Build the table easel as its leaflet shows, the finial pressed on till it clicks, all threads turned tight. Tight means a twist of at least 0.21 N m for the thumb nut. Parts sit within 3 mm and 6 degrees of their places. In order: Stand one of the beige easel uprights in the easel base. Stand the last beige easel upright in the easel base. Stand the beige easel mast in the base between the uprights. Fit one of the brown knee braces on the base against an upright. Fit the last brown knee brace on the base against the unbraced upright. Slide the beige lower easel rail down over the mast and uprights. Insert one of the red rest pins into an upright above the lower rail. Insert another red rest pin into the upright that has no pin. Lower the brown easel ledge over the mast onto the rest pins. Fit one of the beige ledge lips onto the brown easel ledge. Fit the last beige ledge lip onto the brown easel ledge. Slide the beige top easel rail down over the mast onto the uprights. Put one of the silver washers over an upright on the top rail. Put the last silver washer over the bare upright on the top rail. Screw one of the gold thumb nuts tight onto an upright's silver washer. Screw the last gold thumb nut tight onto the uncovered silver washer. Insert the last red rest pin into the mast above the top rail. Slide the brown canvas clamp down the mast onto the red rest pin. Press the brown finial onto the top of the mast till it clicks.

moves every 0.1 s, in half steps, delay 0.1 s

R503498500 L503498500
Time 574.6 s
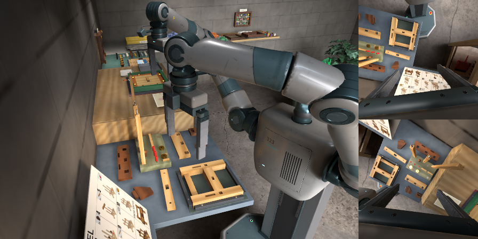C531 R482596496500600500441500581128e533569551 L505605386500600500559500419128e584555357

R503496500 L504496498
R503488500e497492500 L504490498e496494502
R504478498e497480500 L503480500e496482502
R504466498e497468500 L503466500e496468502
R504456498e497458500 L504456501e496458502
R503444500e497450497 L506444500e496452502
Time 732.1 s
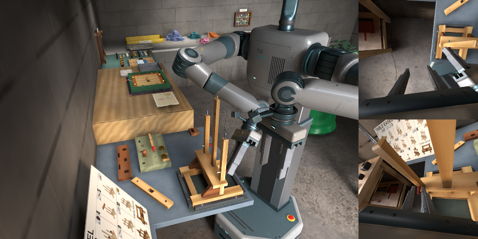C531 R545659414451568446477550584022e510575484 L570629386501600498458502591060e648570362

R506492508 L419412527472516523500
R512482517 L412404532469518526500
R516466535504500498500 L406400535470520529500
R517454555510502493500 L405400536470520529500e428446517
R506446578518504484500 L402404536468520528500
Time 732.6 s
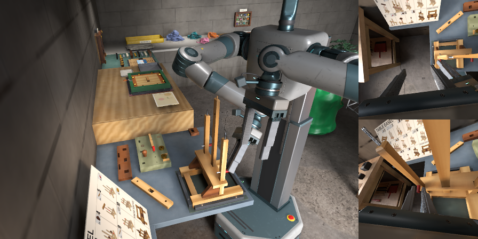C531 R546656417452569446478549584022e509571485 L552611392483596480468514594084e634560364

R496444596525504477500e441438562 L398406538467520529500
R488438611528502471500 L393410542467522529500
R488434619529500467500 L389414543467522529500
R490428623529500464500 L388420545468520528500
R494426625527498463500 L385426545470520529500
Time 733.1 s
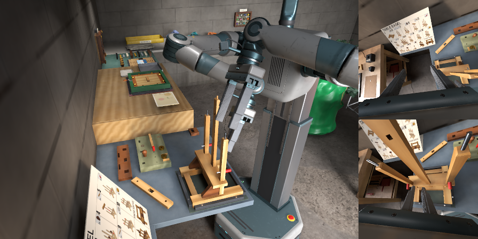C531 R545644438465585461486537592022e495558502 L530592399460584462477531592084e617550370

R494428627525498463500 L386432546470520529500e426470537
R490432629522498463500 L393438545471518528500
R477444628518502464500 L415448537476516522500
R462462624518508464500e439498665 L438462530482512516500
R439490610518514470500e447514662 L465478516
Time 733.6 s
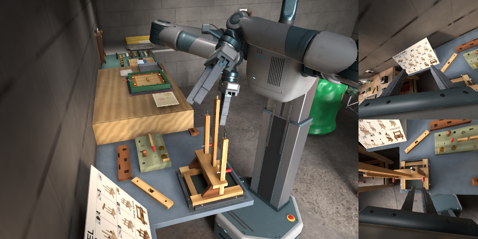C531 R542630464489596475494525597022e480552532 L508579407442566453482545587084e603545377

R421516594519522477540 L485490507
R404542574519528485540 L497496503
R394560559520530494540
R388574548521530501531
R388578542521530507500
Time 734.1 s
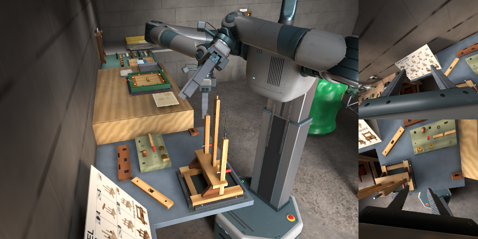C531 R523636481499599489513511599076e473560556 L505578409439563453483548586084e602544378

R386580541520530511500e492538531
R385578539520528514500e495532520
R382574542520526517500
R379572542522526521500
R376566542522526524500
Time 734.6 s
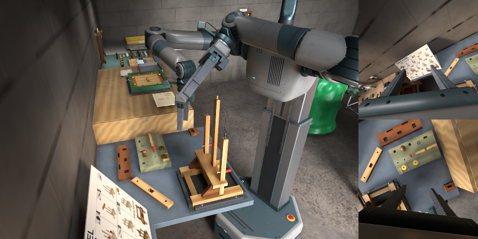C531 R499653489491599505533498594082e472567562 L505578409439563453483548586084e602544378

R372560541522526526500
R369550535520526528500
R365542528519528529500e501516473
R365526514516530532500e503512453
R365512493512530534500e506508436
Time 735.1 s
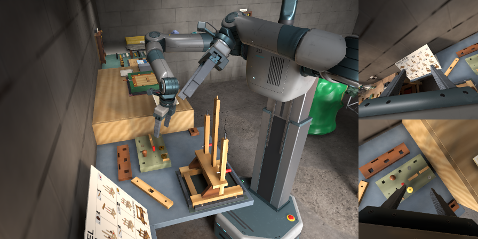C531 R471665496477594523552492585082e472572558 L505578409439563453483548586084e602544378

R378492463506532531500
R397480434501534525500
R424468405490536516500
R452464385482536507500
R479468377473534496500
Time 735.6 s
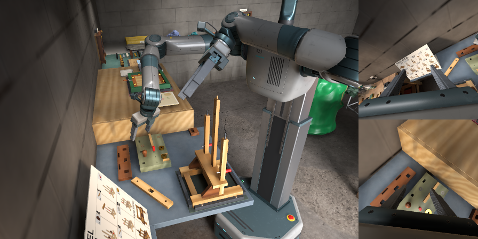C531 R448664486469589532572500569082e474573542 L505578409439563453483548586084e602544378

R496476380469532489500
R502490394467530482500
R498506410467528480500
R486528434467528477500
R472550457467530480500
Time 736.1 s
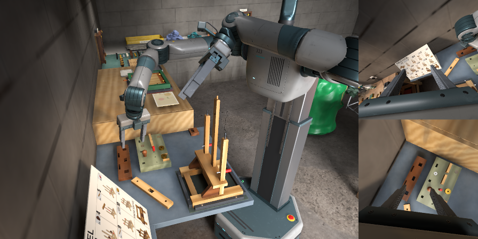C531 R446662463485597519586504550082e477578531 L505578409439563453483548586084e602544378

R457570487470532482500
R445584511476530485500
R444586527481526491500
R453578532487520493500
R469556526491514497500
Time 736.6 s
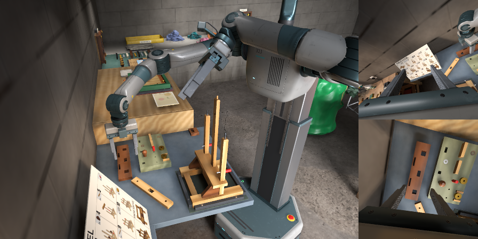C531 R436677462500600503595500530082e478591533 L505578409439563453483548586084e602544378

R485536516
R494516506
R500506503
hold
hold
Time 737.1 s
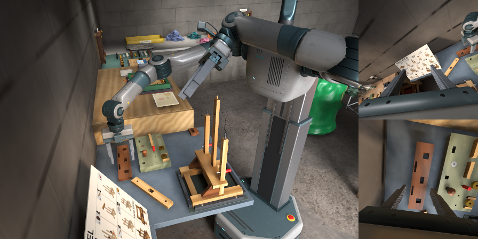C531 R433684465500600500597500526082e478594534 L505578409439563453483548586084e602544378

hold
hold
R504496501
R506496500 L503498500
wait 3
R503504500
R503512503
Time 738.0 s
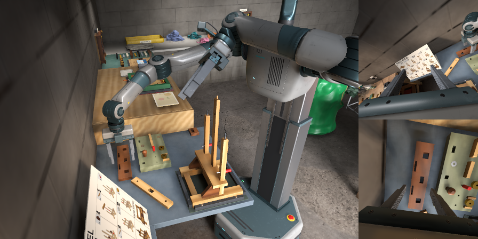C531 R433684464500600500597500526082e478594534 L505578408439563453483548586084e602544378

R503524503
R503532503
R504536501
R506534503
R504524504
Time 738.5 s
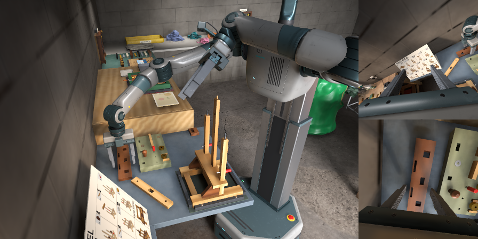C531 R434691464501600500597499526082e479598532 L505578408439563453483548586084e602544378

R502514504
hold
hold
hold
R504498501500502500460
R504498501500502500460
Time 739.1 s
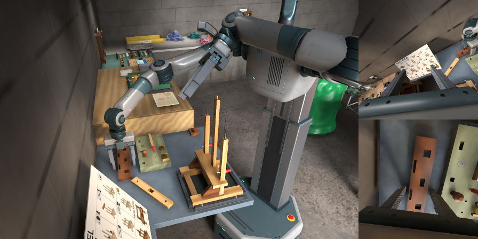C531 R433693465500600500597500526081e480599532 L505578408439563453483548586084e602544378

R504498501500500500460
R501498501499500501490
R501496501499500501490
R503486500500500500490
R504472498500502500500
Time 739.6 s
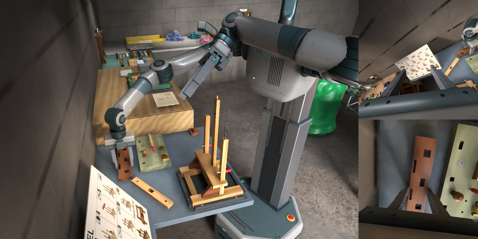C531 R433693465500600500597500525060e480599532 L505578408439563453483548586084e602544378

R513448490500508497500
R522426480498516496500 L504498501
R537408464497526492500
R550402451494534489500
R557400441494542486500
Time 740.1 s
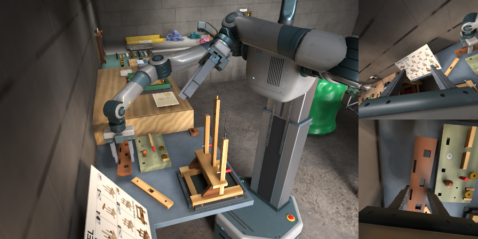C531 R438678459504600498599496512060e478592533 L505578408439563453483548586084e602544378

R559400438494544486500
R561398436495546485500
R561398436494544483500
R562398435493546485500
R561398434493546485500
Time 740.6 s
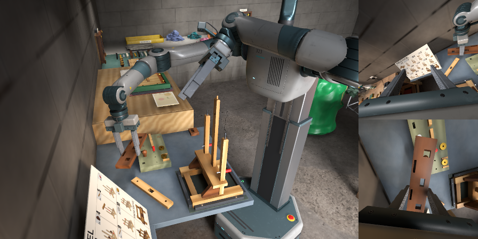C531 R450658446513599491597485480060e478582529 L505578408439563453483548586084e602544378

R561398434494546486500
R559398435494544486500e512454467 Le497504500
R559400435493544485500e512454473
R559398435493544485500
R558398436494546483500
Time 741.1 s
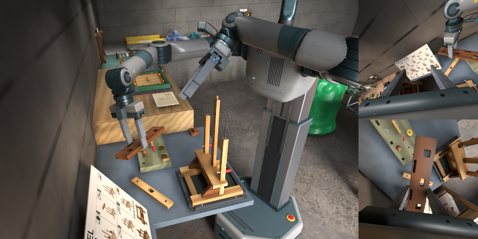C531 R463637431518596481583474451060e480572525 L505578408439563453483548586084e602544378

R557398435494546483500
R557398435493546485500
R558400434494546486500
R557398435494546486500
R557398435493546485500
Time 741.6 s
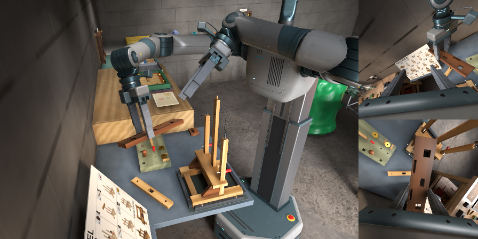C531 R474616417521593470559464428060e483563520 L505578408439563453483548586084e602544378

R557398435493546485500
R555398437493544485500
R554402438494544486500
R550408442494540486500
R541426454494532489500
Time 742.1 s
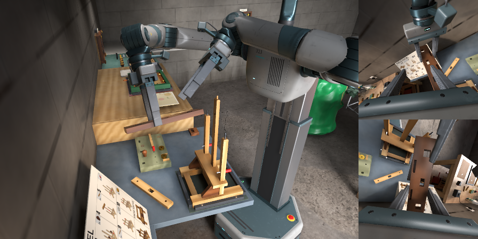C531 R485596403519589459528455415060e489552514 L505578408439563453483548586084e602544378

R529446470496522493500
R517468485497514494500
R508482494
hold
hold
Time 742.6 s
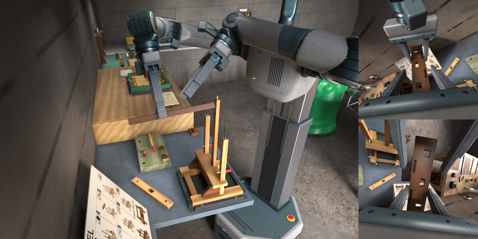C531 R489589399518588456517453413060e491548511 L505578408439563453483548586084e602545378

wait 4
R500498506
hold
hold
hold
L500504500
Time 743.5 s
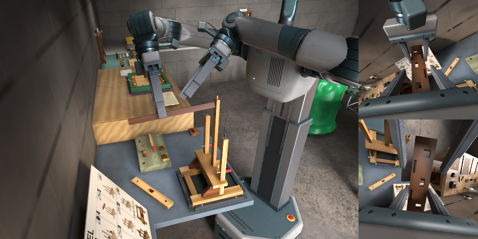C531 R489589399518588456517453414060e491548511 L505578408439563453483548586084e602545378

L500512494
L498524487
L495534482
L495538479
L495534479
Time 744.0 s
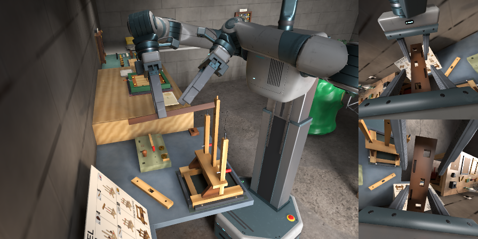C531 R489589399518588456517453414060e491548511 L504583405439563453483548586084e603548376

L497526486
L498516493501500501500
L499508499
hold
hold
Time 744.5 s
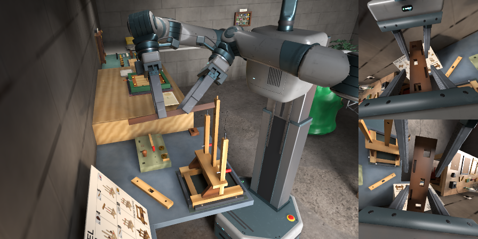C531 R489589399518588456517453413060e491548511 L503587403438563453482547587084e604552375

L503498503500500500460
L503498503500500500460
L503498503500500500460
L501496501499498499490
L501496501499498499490
L501496501499498499490
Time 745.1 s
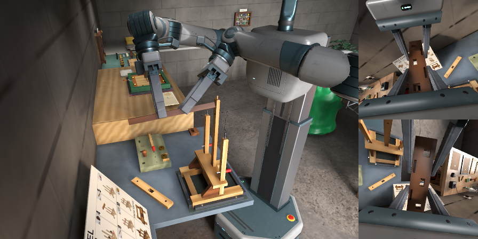C531 R489589399518588455517453414060e491548511 L503587403439564453483547587060e604552375

hold
hold
L501498501499500501500
hold
hold
hold
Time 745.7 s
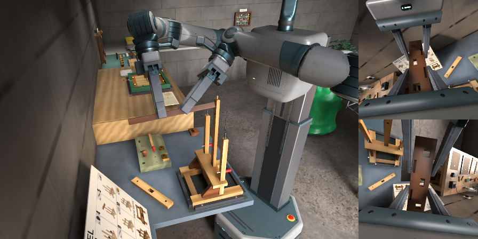C531 R489589399518588455517453414060e491548511 L503587403438563453483547587060e604552375

R502498507501500501518
hold
hold
R503498503
R503496503
R500486508
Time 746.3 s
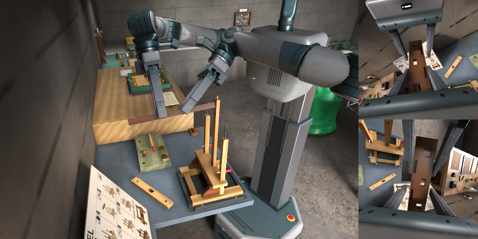C531 R489589399517588456517453413078e491548511 L503587403439563453482547586060e604552375

R496474518
R491458536499496501500
R486452553500492503500 L503496506500500500500
R483470575502482504500 L504494507501504499500
R479500594503472508460 L507490510504510498500
